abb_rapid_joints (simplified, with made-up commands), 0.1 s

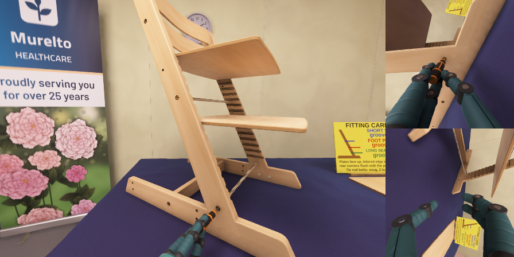R joints 1 91 -14 119 35 -17 51, 485 -388 221, 83 25 -49, 47 15 87, 46, tips 0 -32 145, 12 31 147, -12 32 146. L joints 10 3 -22 85 -18 6 38, 524 20 71, 90 -44 2, -11 -27 -96, 2, tips 0 -10 147, 12 -37 158, -12 -20 158. Torso joints 484. Base. Head 5 7. Camera 200 9 363, 99 9 -13, 9 -100 0
T_ROB_R: MoveAbsJ [0.7,91.3,-13.6,119.0,34.9,-16.6,51.1], v10, fine, tool0;
T_ROB_R: g_MoveTo 46.2;
T_ROB_R: Set_thumb [0.0,-31.9,145.4];
T_ROB_R: Set_index [11.5,31.3,146.7];
T_ROB_R: Set_middle [-11.5,31.6,146.3];
T_ROB_L: MoveAbsJ [9.9,2.5,-21.6,84.9,-17.8,5.8,37.6], v10, fine, tool0;
T_ROB_L: g_MoveTo 1.5;
T_ROB_L: Set_thumb [0.0,-9.9,147.5];
T_ROB_L: Set_index [11.5,-36.8,157.5];
T_ROB_L: Set_middle [-11.5,-20.2,157.5];
Set_torso [484.1];
Set_base [0.0,0.0,0.0];
Set_head [5.4,7.3];

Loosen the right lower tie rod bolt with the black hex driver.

T_ROB_R: MoveAbsJ [1.2,91.4,-14.1,118.7,35.1,-16.5,50.9], v20, fine, tool0;
T_ROB_R: g_MoveTo 46.3;
T_ROB_R: Set_thumb [0.0,-31.6,145.5];
T_ROB_R: Set_index [11.5,31.1,146.7];
T_ROB_R: Set_middle [-11.5,31.3,146.2];
T_ROB_L: MoveAbsJ [10.8,1.4,-20.7,82.5,-17.7,8.0,37.3], v100, fine, tool0;
T_ROB_L: g_MoveTo 0.0;
T_ROB_L: Set_thumb [0.0,-41.5,122.5];
T_ROB_L: Set_index [11.5,25.0,139.7];
T_ROB_L: Set_middle [-11.5,-32.0,157.4];
Set_base [0.0,-0.1,0.0];
Set_head [5.3,7.3];
